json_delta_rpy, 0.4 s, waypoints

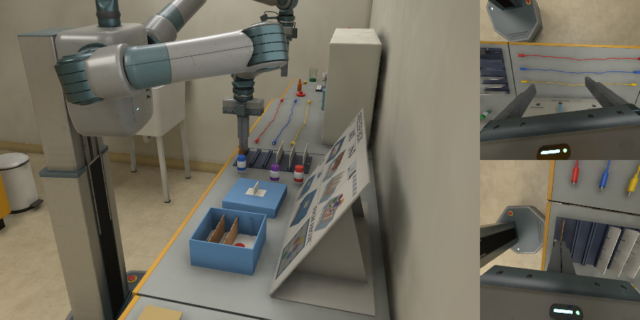R 424 108 46, 0 0 -100, 98 -18 0, 1. L 561 448 242, 0 0 -100, 0 100 0, 128. Base. Camera 520 -1123 539, -8 91 -40, 100 8 -1

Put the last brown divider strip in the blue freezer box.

{"right": {"position": {"x": 0.3, "y": -8.7, "z": 67.5}}, "base": {"forward": 0.0, "left": -0.1, "turn_left": 0.0}}
